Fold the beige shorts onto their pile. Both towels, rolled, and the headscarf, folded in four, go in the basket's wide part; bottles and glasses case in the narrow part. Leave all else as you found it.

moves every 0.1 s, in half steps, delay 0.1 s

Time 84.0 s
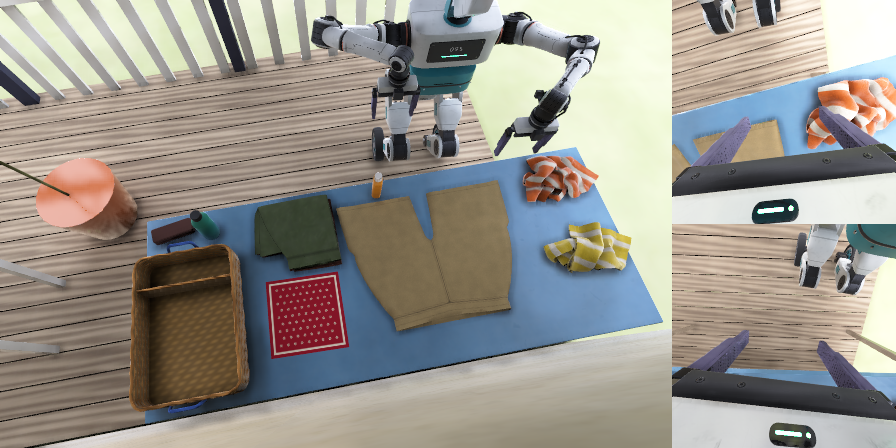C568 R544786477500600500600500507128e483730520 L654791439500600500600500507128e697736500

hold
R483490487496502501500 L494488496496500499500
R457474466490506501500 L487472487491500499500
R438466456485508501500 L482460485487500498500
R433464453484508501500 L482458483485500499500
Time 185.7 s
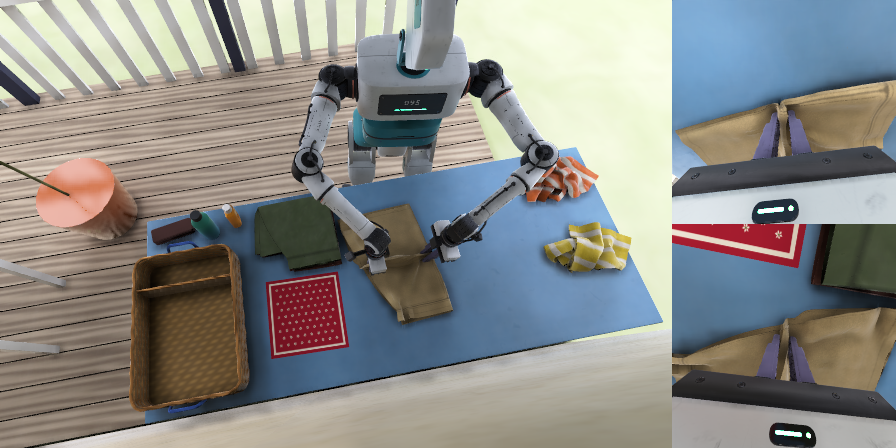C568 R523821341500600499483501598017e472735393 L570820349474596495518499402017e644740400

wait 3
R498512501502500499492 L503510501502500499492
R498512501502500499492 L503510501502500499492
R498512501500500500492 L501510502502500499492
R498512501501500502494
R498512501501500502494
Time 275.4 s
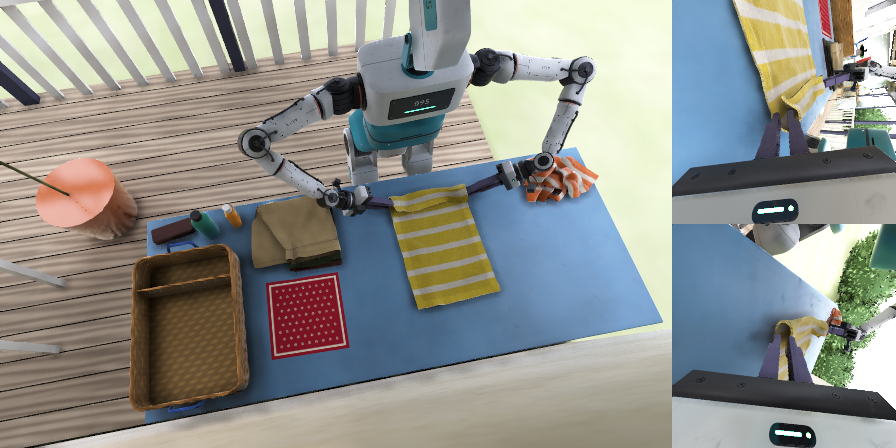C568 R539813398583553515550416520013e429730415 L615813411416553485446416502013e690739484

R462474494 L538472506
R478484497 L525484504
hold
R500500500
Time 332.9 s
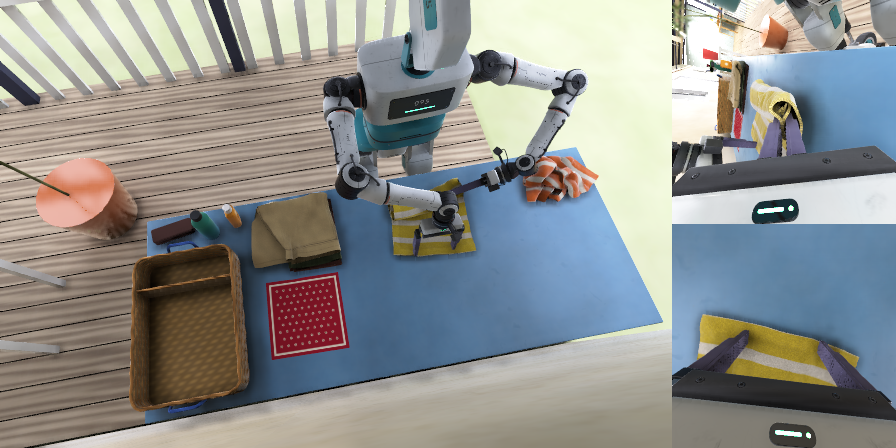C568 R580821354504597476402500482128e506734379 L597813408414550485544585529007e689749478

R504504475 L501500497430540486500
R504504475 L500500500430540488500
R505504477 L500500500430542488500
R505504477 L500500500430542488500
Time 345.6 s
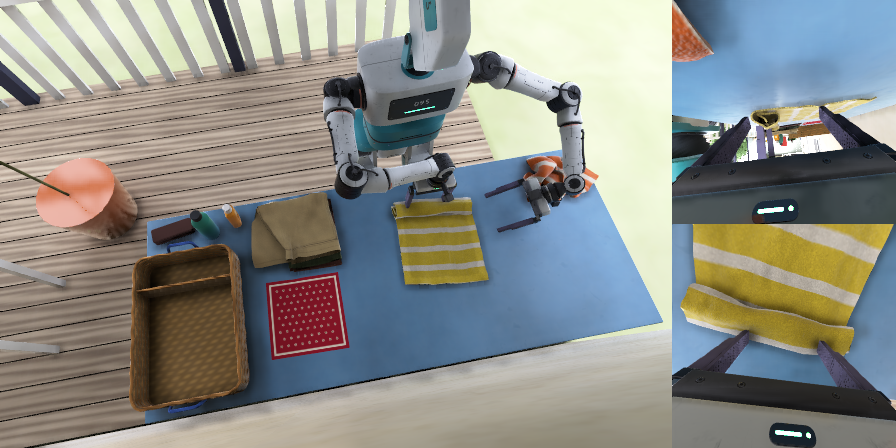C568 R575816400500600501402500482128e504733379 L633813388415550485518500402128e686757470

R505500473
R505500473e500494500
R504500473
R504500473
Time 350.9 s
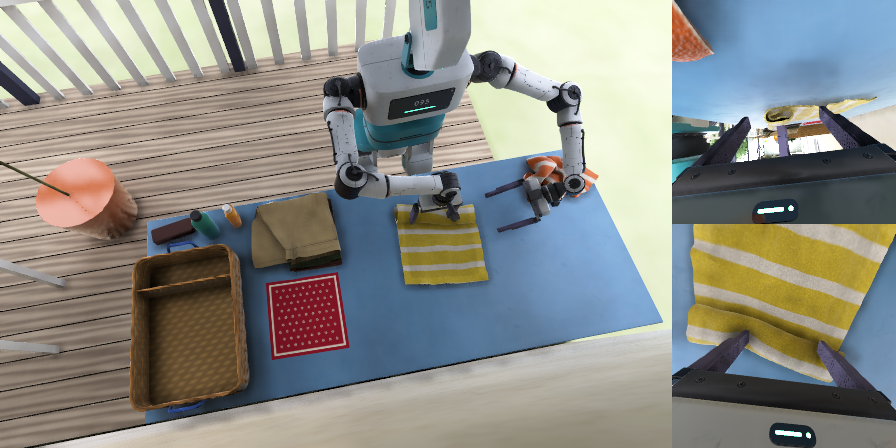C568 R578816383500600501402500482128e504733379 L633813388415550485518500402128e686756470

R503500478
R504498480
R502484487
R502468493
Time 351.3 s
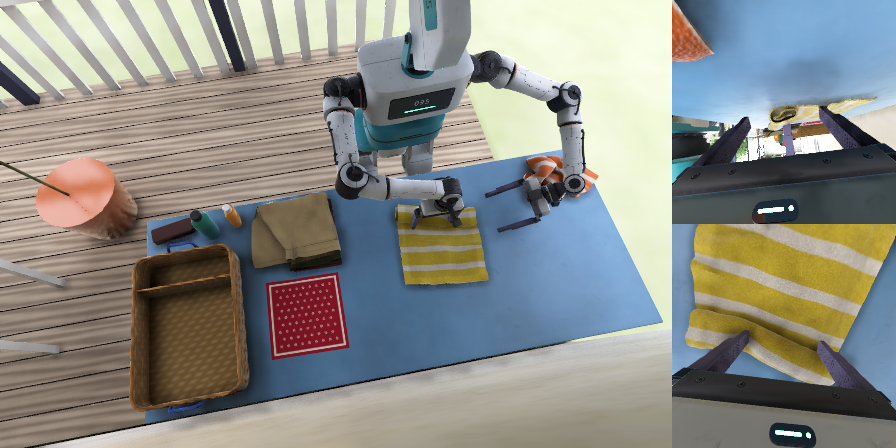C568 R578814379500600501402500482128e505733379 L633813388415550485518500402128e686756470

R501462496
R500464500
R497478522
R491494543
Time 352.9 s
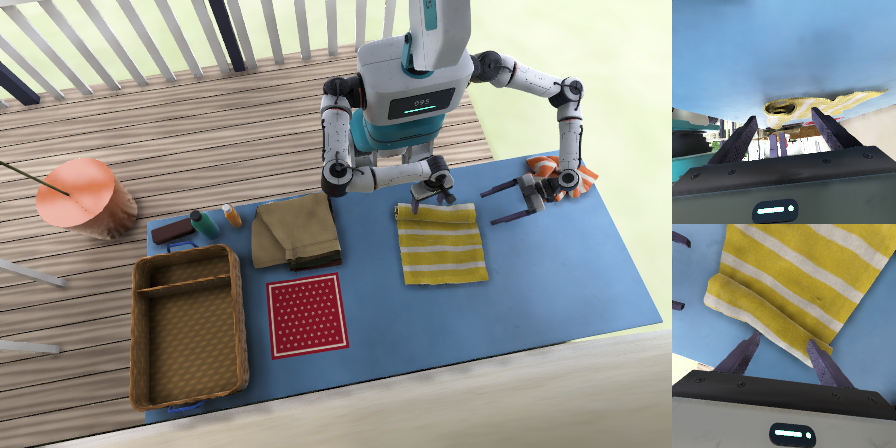C568 R573806392511599499410510458077e492729379 L626810391416553485518500402088e687754474

R486492509497472486462 L472484512499502496460
R486494509498472488500 L472484512499500496470
R486494509498470488500 L472486512501500497500
R484492510498470488500e456498509 L472486512
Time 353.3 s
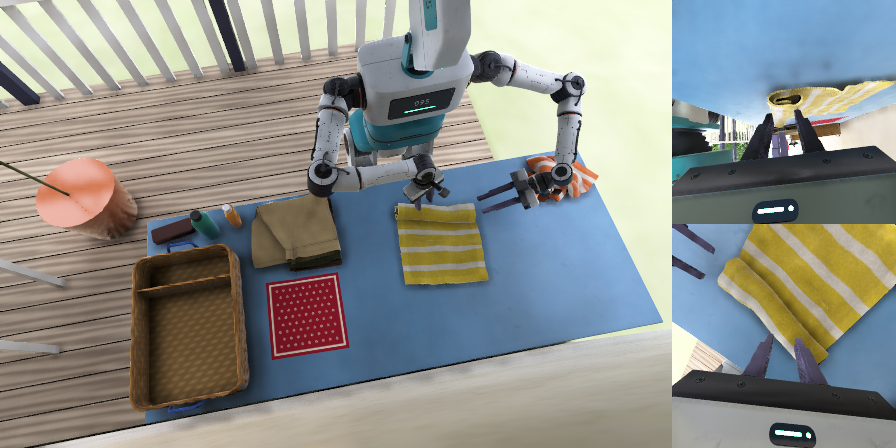C568 R570804394522598501423518438040e482730380 L620807394418555485517500402039e688751476

R484492510498472488500 L474486511501500497500
R487492511497472486500 L475486513
R487492511497472486500 L473486513499500498500e502486506
R484494510495472487500 L472488512499502496500e502484499
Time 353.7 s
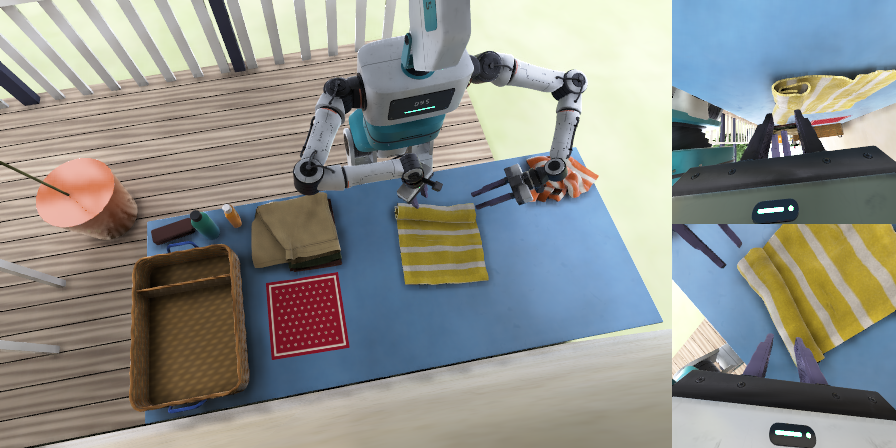C568 R566802397531595505441523423039e472731382 L614804397419556485517500402039e688750477

R491498510493474486500 L475494508501502496500e501494496
R496504508488478483500 L479500505501504497500
R499506504485480480500 L480502505501504497500
R500506506487480479500 L479502505501504497500
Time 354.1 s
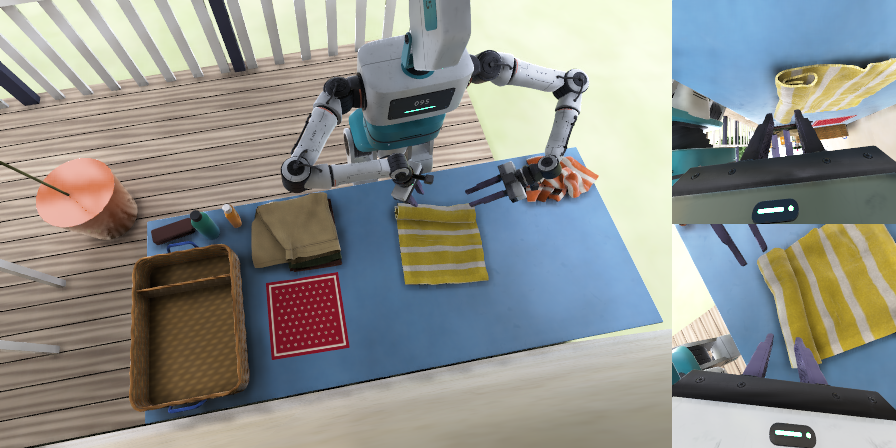C568 R565802398542591503459522412039e462734386 L609803398420559488515500401039e688749476

R498504507487480479500 L479504505501504497500
R498504507487480479500 L480504503499504498500
R498506507485480482500 L480504503499504496500
R498506507485480482500 L479504505501504496500
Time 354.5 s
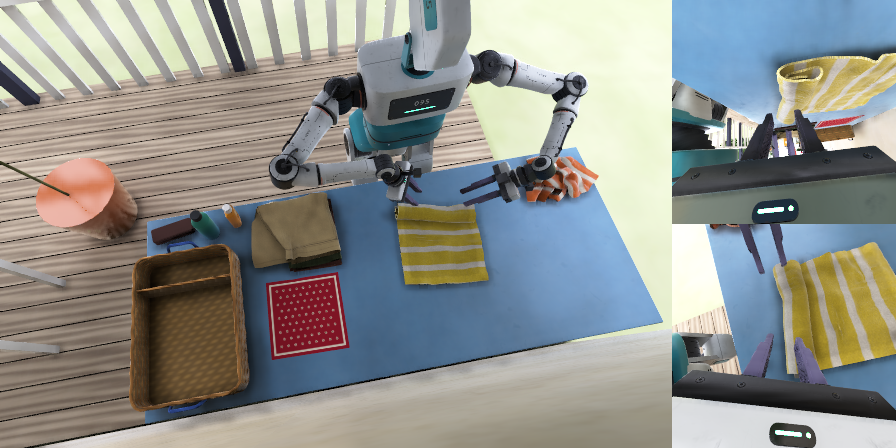C568 R565803400555583501476517404039e453739391 L604804399421560490512499401039e688750473

R498504507487480479500 L479504505501504497500
R498504507487480479500 L480502505501504497500
R499504509487480479500 L480502505501504496500
R499504509485480480500 L480504505501504496500
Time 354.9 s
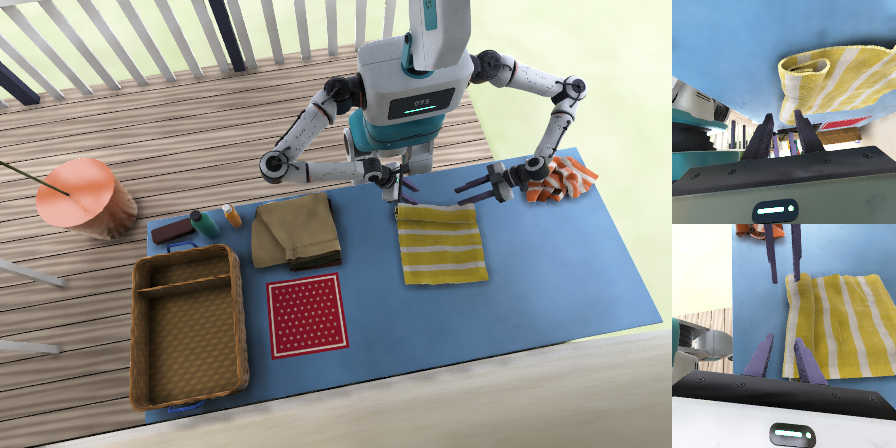C568 R564804402567574503494509401039e445742397 L600804400422563493509500400039e687752471

R499504509485480480500 L480504503499504498500
R499504509487480481500 L480502505499504498500
R499502504492488488500 L489502504
hold
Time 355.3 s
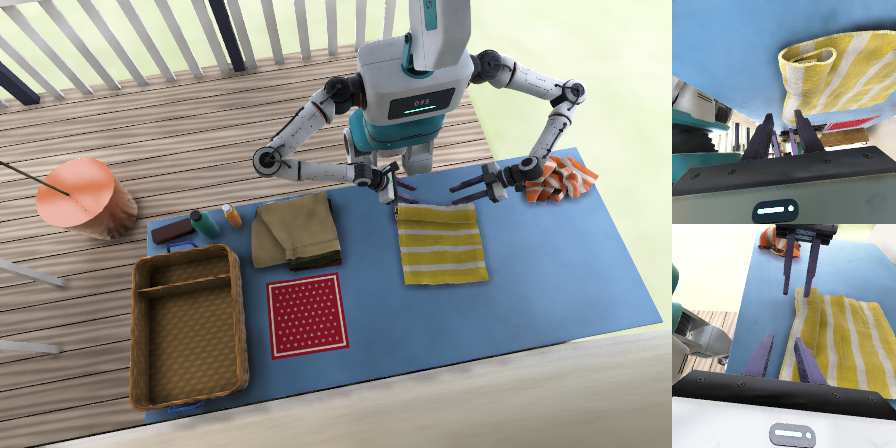C568 R564805403576565505507500400039e440744402 L596805401423564495506500400039e687753468

hold
L500500500
hold
R500496500 L500496500
R500494500 L500494500
R500506500 L500506500
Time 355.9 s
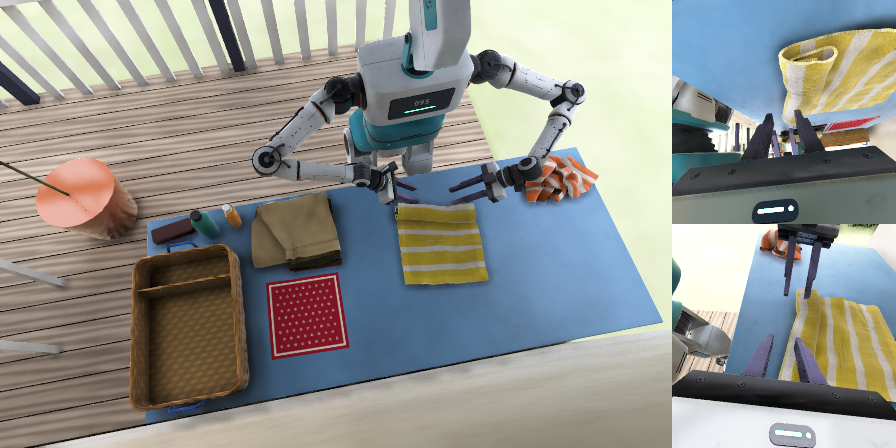C568 R564805403576565505507499400039e440744402 L596805401423564495507500400039e687752468

R500522500 L500522500
R500530500 L500532500
R500532500e505508496 L500532500
R500532500 L500530500
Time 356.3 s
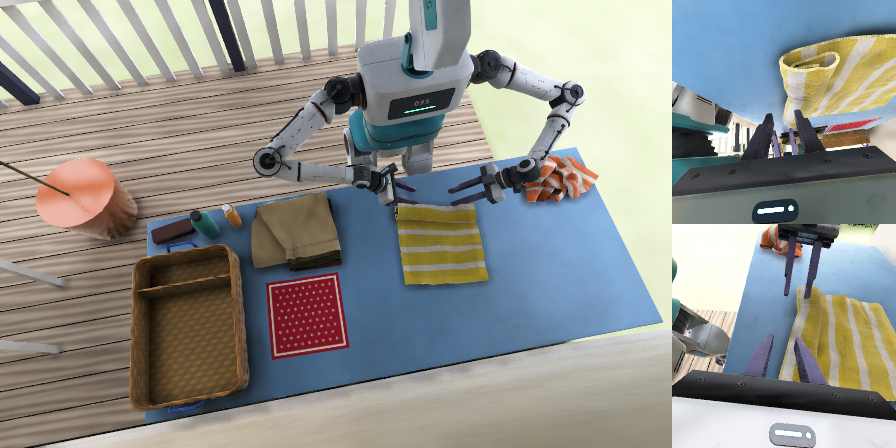C568 R564809403576565505507500400039e441746402 L596809401423564495506500400039e686755468

R499528498 L499528498
R499518485 L502518487
R501506472 L502506474
R503500465 L502500468
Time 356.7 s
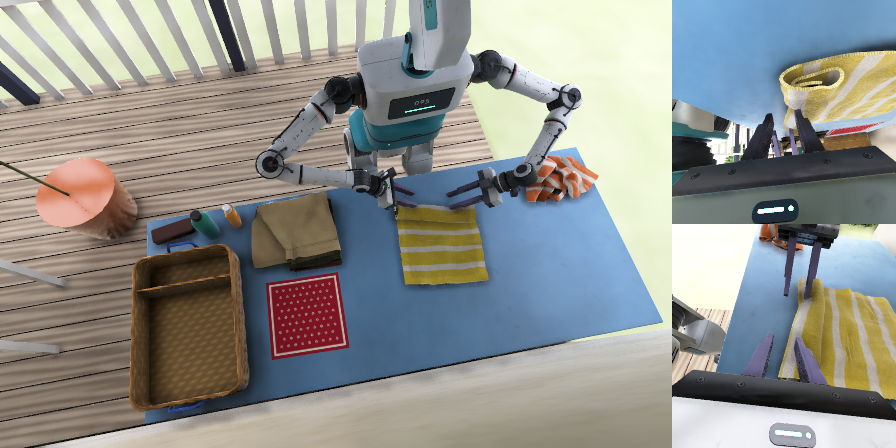C568 R564814401576565505507500400039e442747401 L596814399423564495506500400039e685757466

R503498465 L502500468
R501500466 L502500468
R501500466 L502500470
R503500465 L502500470e492500475
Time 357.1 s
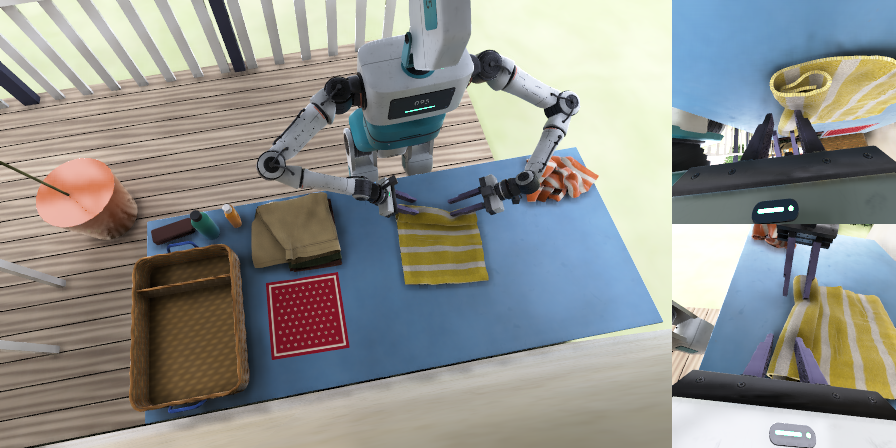C568 R565814394576565505507500400039e444745399 L597814392423564495506500400039e683759460

R503500465 L502500470
R501500466 L502500468
R501500466 L502500468
R501500466 L504500467
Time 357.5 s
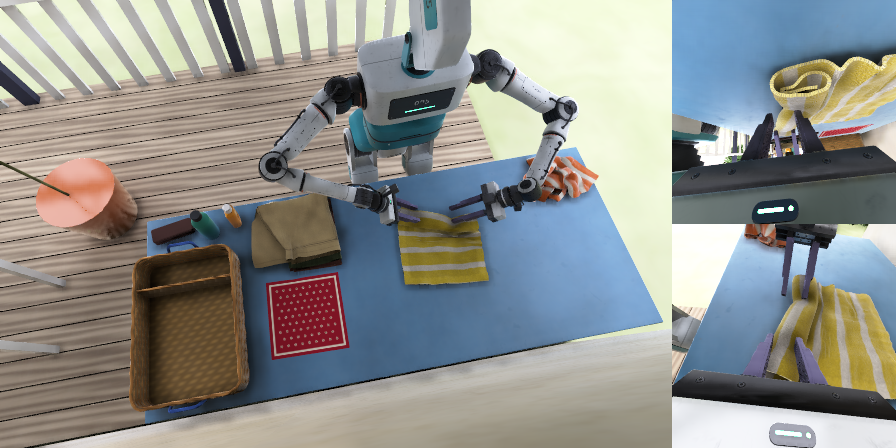C568 R565814386576565505507500400040e445745398 L597814385423564495506500400039e680760455

R503500465 L504500469
R504500467 L502500470
R502500468500500500500 L500500470
R501500466 L502500468
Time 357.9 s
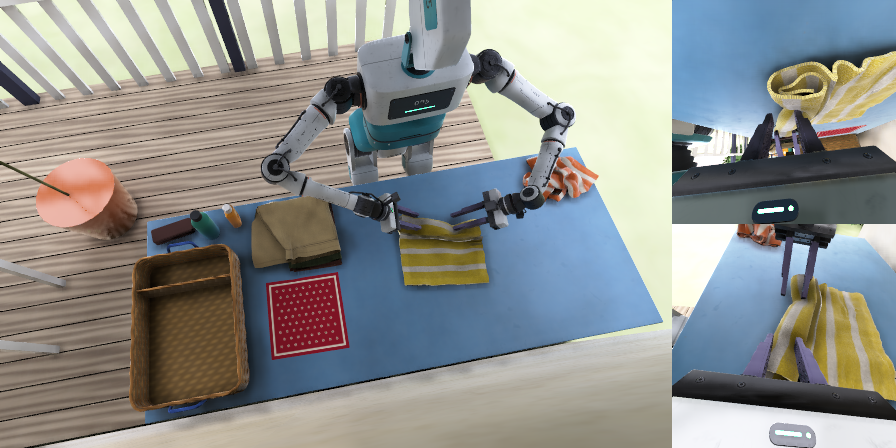C568 R566814379576565505507500400040e447747396 L598814378423564495506500400039e677761450

R503500465 L502500468
R503502465 L502500470
R501500466e510502492 L502500470
R501500466e513496489 L502500468
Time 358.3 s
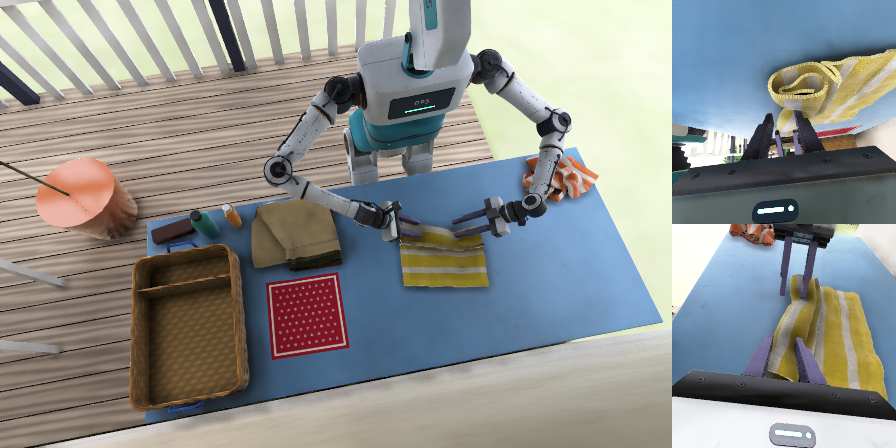C568 R566814371576565506507500400040e449748395 L598814371423564495506500400039e674762445

R503500465e514504491 L502500468
R503502465e511508494 L502500468
R501500466e514504491 L502500470
R501500466e514504491 L502500470
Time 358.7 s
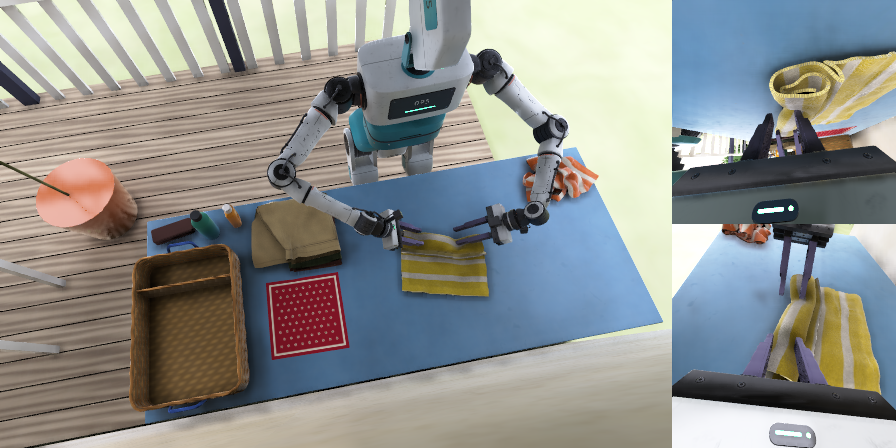C568 R567814364576565506507500400040e452749393 L599814364423564495506500400039e670762439

R502500468 L503500472
R502500480 L500500481
L500500494
hold
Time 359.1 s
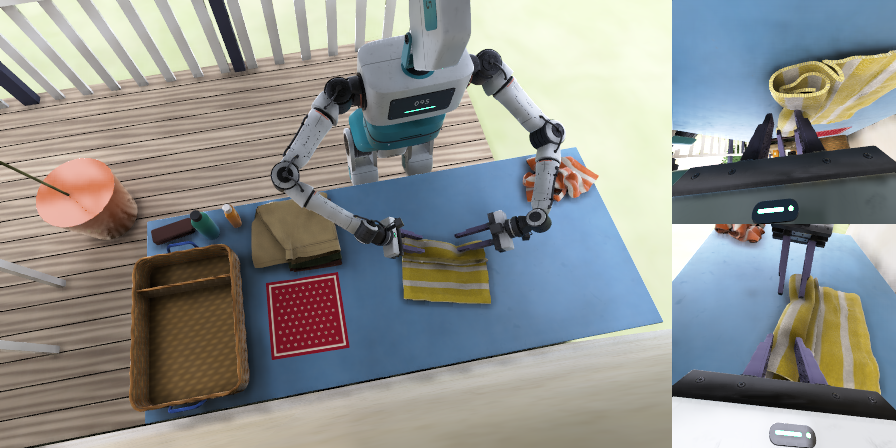C568 R567814358576565506507500400040e454749392 L599814359423564495506500400039e667762436

hold
hold
hold
R500504500 L501506497
R501510504 L500510500e500496500
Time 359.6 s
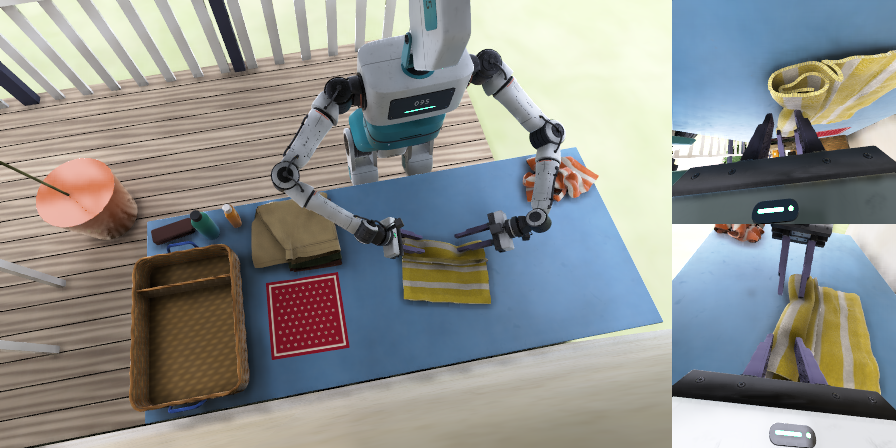C568 R567814358576565505507500400040e454750392 L599815359423564495507500400039e667762436

R499508515 L498506518
R495502529500498500500 L495502535500498500500
R493500536 L494502544
R496500537500496500500 L494500544500498500500
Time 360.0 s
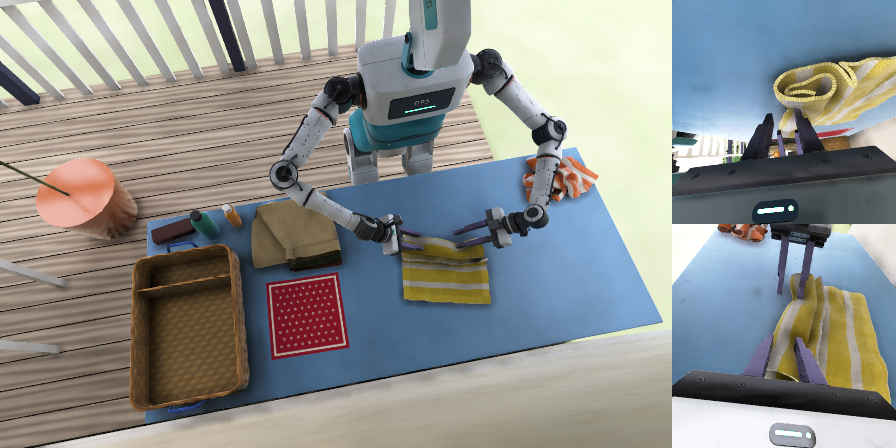C568 R567815364576565506508500400040e452749393 L598815366423564494508500400039e672762441

R495500535 L494500544500498500500
R494502538 L494498544500498500500
R493500536500498500500 L494500544500498500500
R495500535500496500500 L493500542
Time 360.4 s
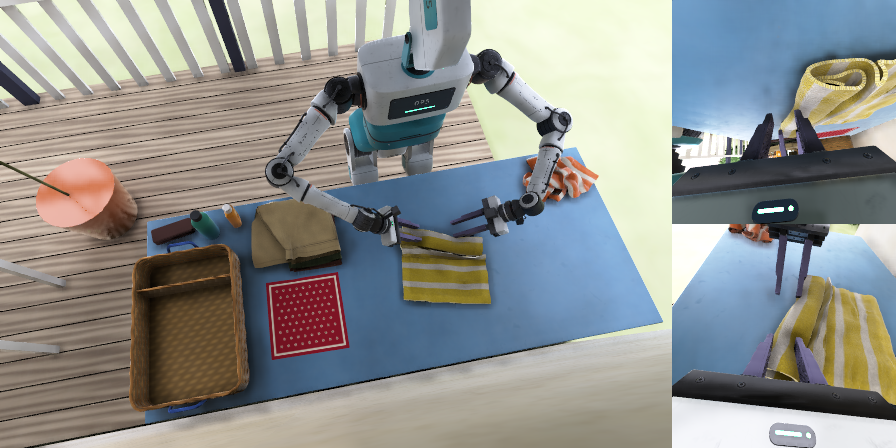C568 R565815372576565507510499400040e449748396 L597815376424564492510499400039e677761449

R495500535 L493500542503498501500e521486531
R493500536502498499500 L494500544e519488531
R493500536502498499500 L494498544500498500500
R496500537500496500500 L494500544
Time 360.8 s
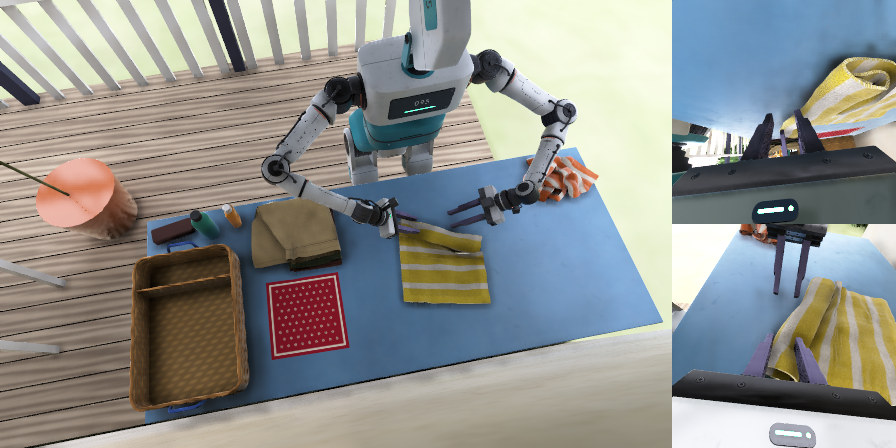C568 R564815379576565509511500401040e446748398 L595815385424564491511500401039e681759457

R496500537 L494500544500498500500
R495500535 L494500544
R493500536501498502500 L493500542500498500500
R495500534 L495502540
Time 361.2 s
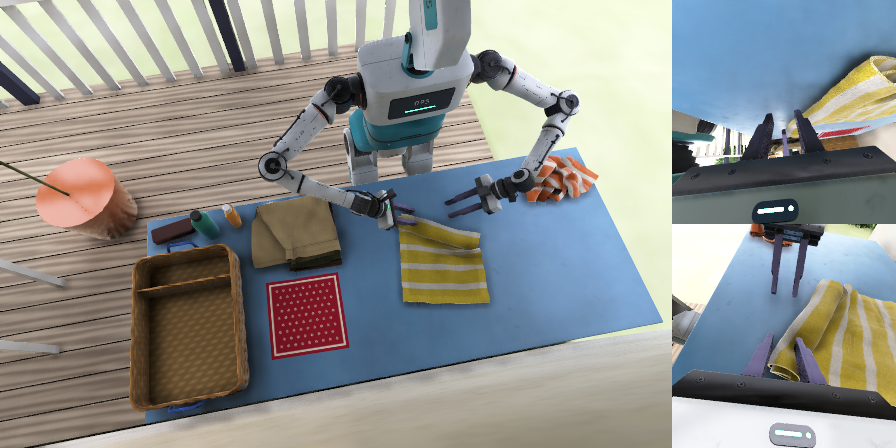C568 R563815387575565510513500401040e443746399 L594815395424564489513499401039e684758464

R496500520500498500500 L498500524
L499500509
R501502502
L500500500
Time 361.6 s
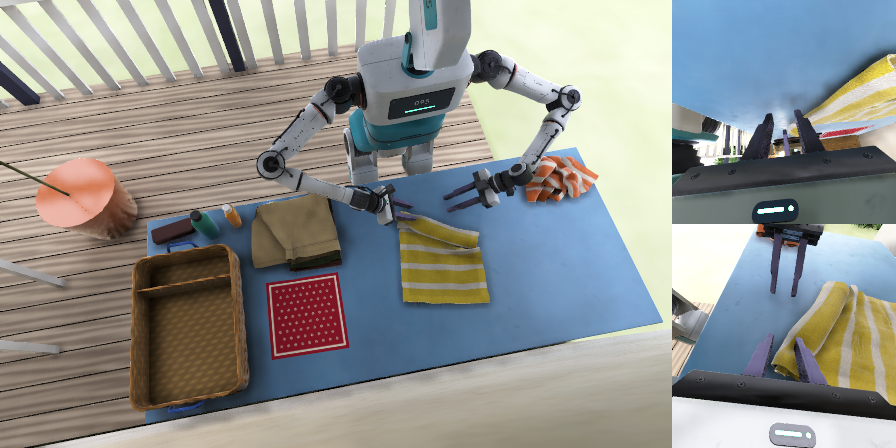C568 R562815390575565510514499401040e443746400 L593815398424564489513499401039e685757467

hold
hold
L502482493500504500540
L506466485500506500540
L505460484500508500540
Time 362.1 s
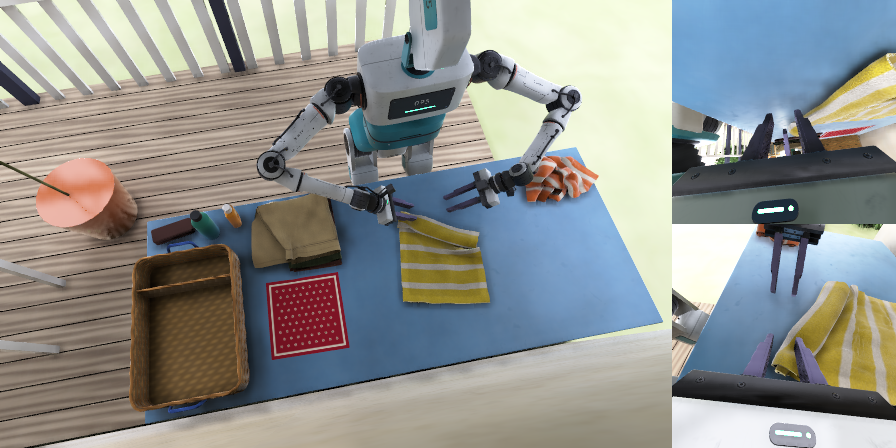C568 R562815390575565510514499401040e443746400 L594813397424564491511499401039e685756465

L506462479500510500540
L509474459500514500527e485498450
L513490439500520500500e470508426
L513496428500522500500e461512416
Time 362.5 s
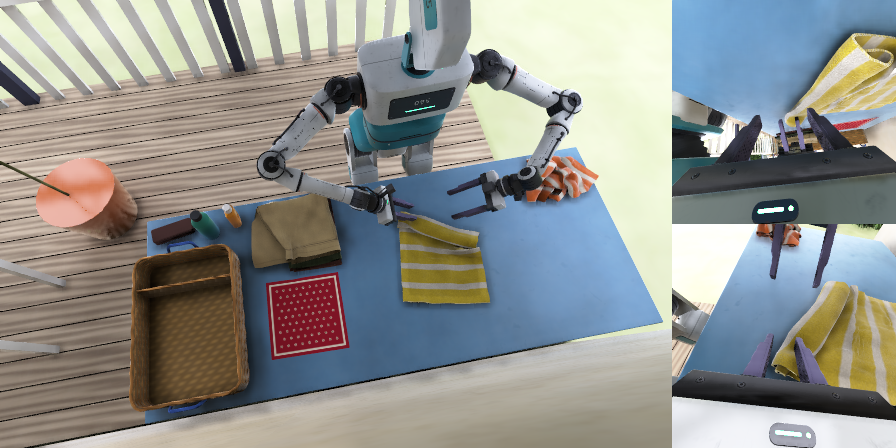C568 R562815390575565510514499401040e443746400 L596806390424564498502499400096e681756455

L513498428500520500500e454508414
L515496427500520500500
L515500432500518500500
L509514457499510498500
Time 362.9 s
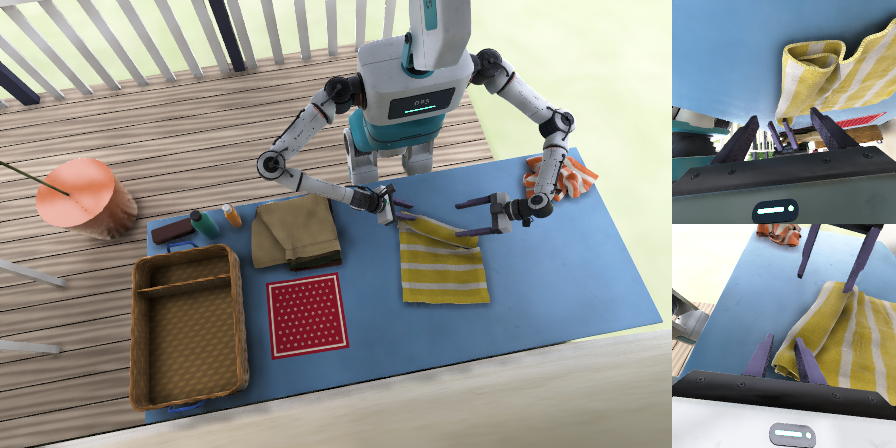C568 R562815390575565510514499401040e443746400 L599805374424564511485500401096e670758436

R500500500 L504530486
L502538499
L500540500
L500538500500500500500
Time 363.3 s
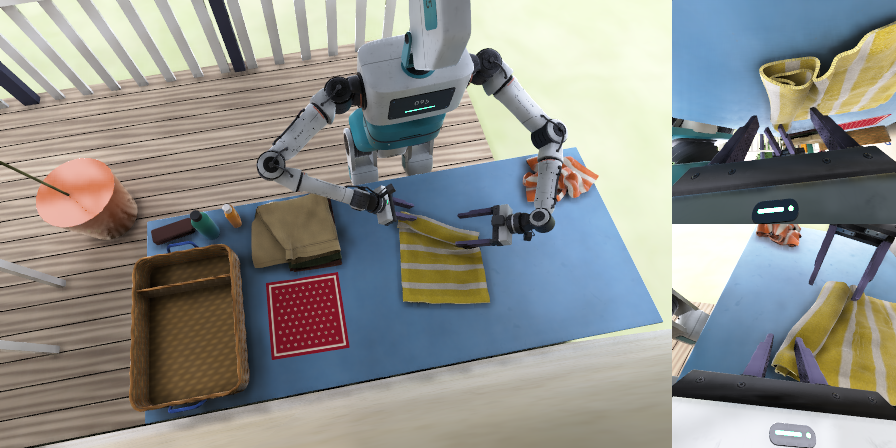C568 R562815390575565510514499401040e443746400 L600811370425564513482500402096e667760434

L500534500
L500520500
L502508499
hold
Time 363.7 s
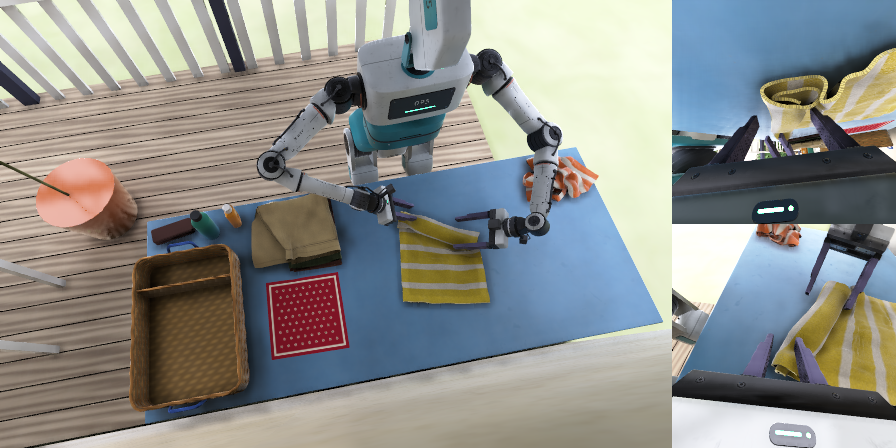C568 R562815390575565510514500401040e443746400 L599817371424564514482500402096e666763434

hold
L499500498500500500466
L501500496
L501500496
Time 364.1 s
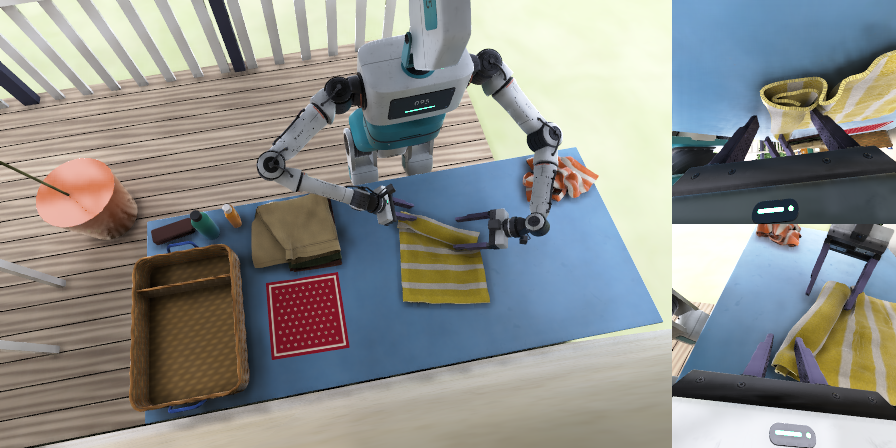C568 R562815390575565510514500401040e443746400 L600817370424564514482500402084e665763434

hold
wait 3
L500498500500500500490
L500498500500500500490
L500498500500500500490
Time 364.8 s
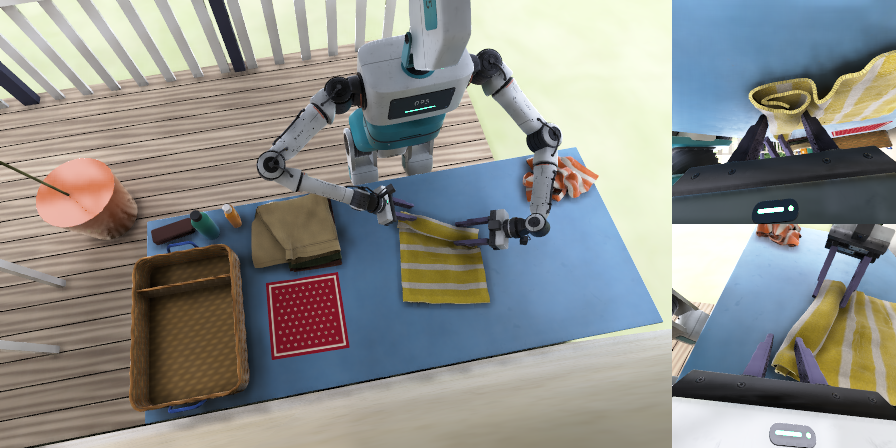C568 R562815390575565510514500401040e443746400 L600817370424564514482500402062e665763433

L500500500
L500500500500500500490
L500500500500500500490
L500500500500500500490
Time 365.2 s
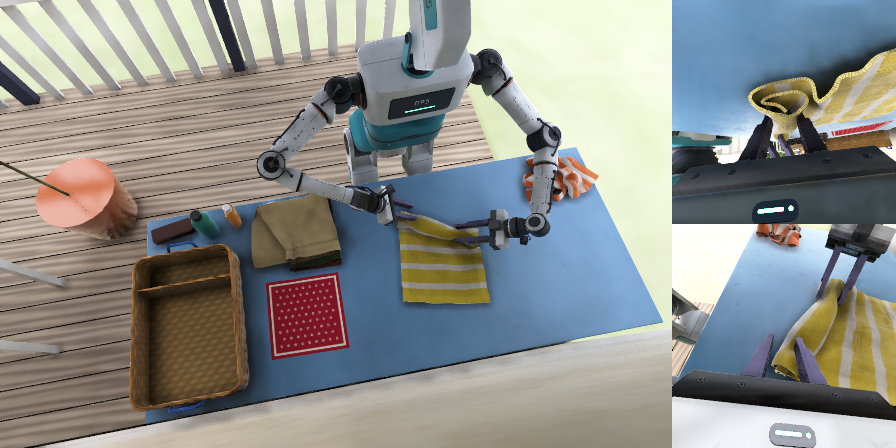C568 R562815390575565510514500401040e443746400 L600817370424564514482500402042e665762433

L500500500500500500490
L500500500500500500490
hold
L500502500500500500493
hold
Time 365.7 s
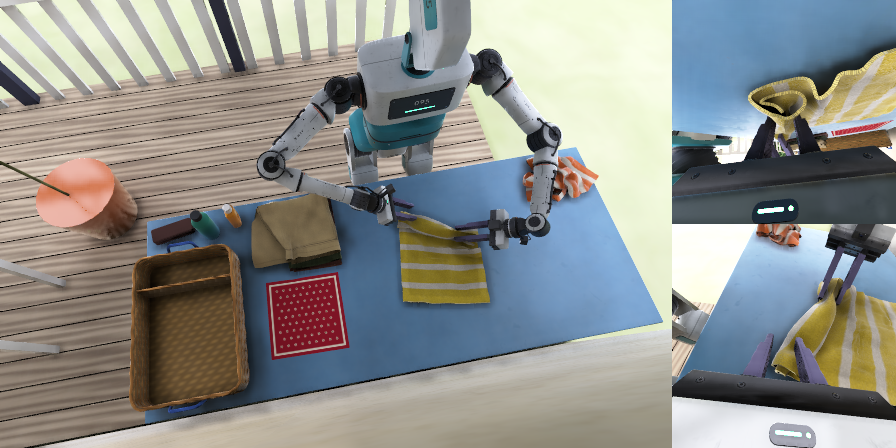C568 R562815390575565510514499401040e443746400 L600817370424564514482500402027e665762433

hold
L501500515500494500500e522494522
L500500530500486500500
L498500539500484500500
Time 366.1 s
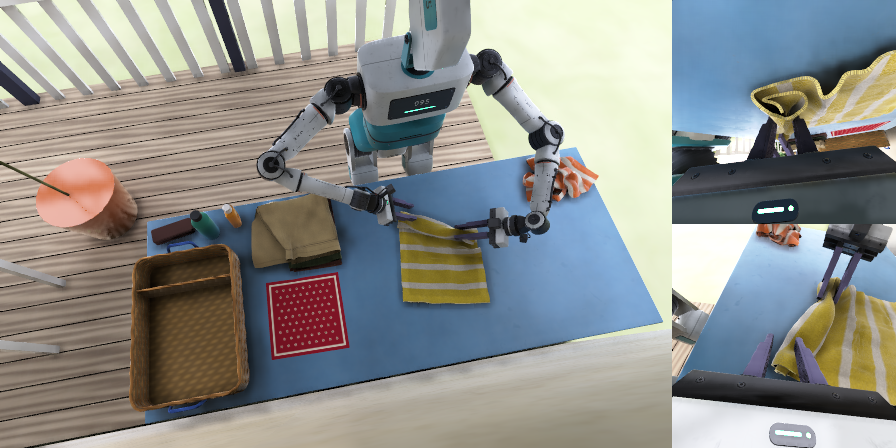C568 R562815390575565510514500401039e443746400 L600817373424564510487500401027e670762438

L498500537500486500500
L498500537500486500500
L498498537500484500500
L498498537502484499500
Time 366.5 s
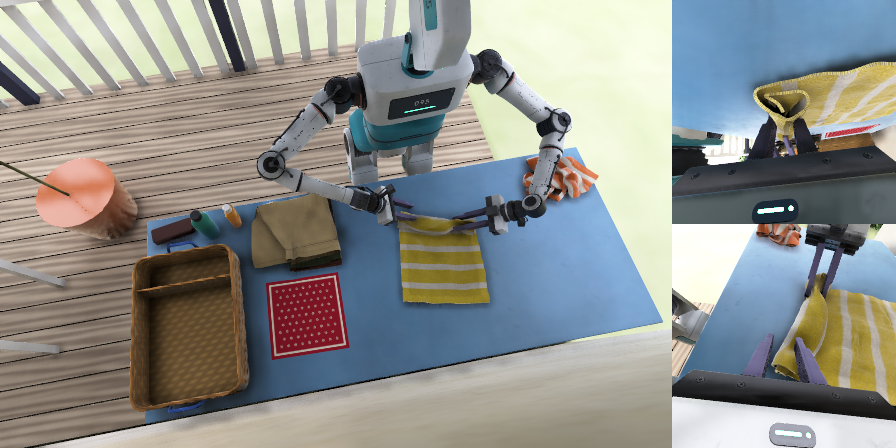C568 R562815390575565510514500401039e443746400 L599817381424564500499499400027e677761450

L498498537503486501500
L498500537501486502500
L498500537500486500500
L498498537500486500500
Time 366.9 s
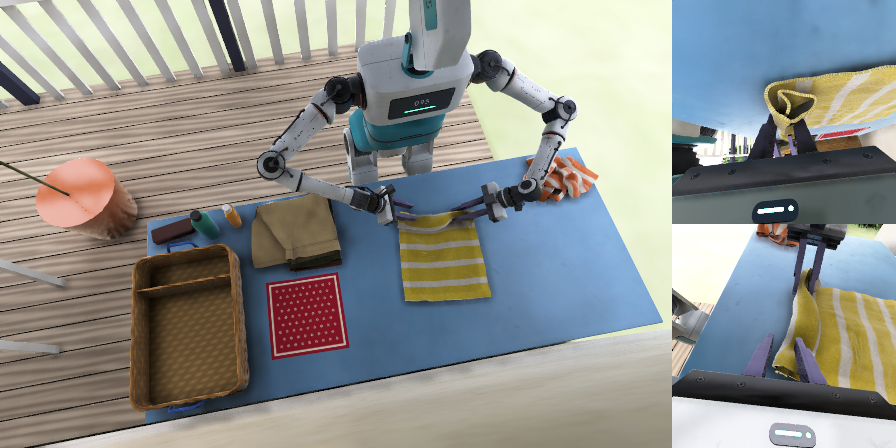C568 R562815390575565510514500401039e443746400 L599817389424564492511500401027e683759461

L499498534501488502500
L501500521501492502500
L500500506
hold
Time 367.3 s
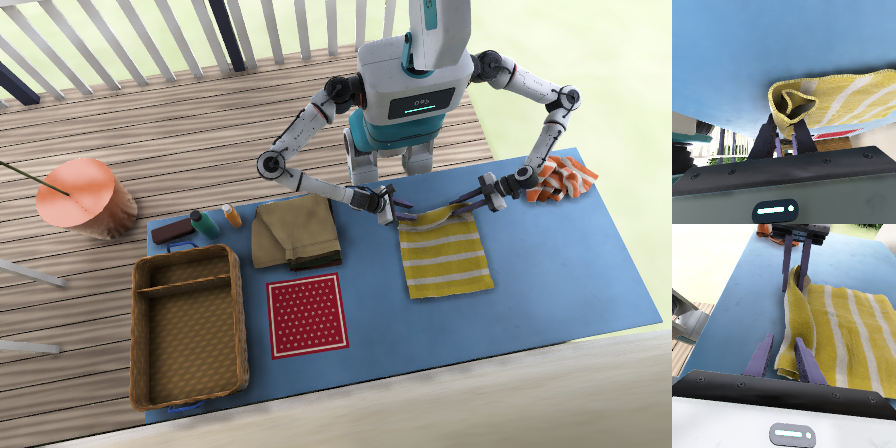C568 R562815390575565510514500401039e443746400 L599816394424564486517500402027e685757467

hold
R490484495501498497540 L508500499499500503540
R478468493502496493540 L518498498499500504540
R476464491502494493540 L522498497500500506540
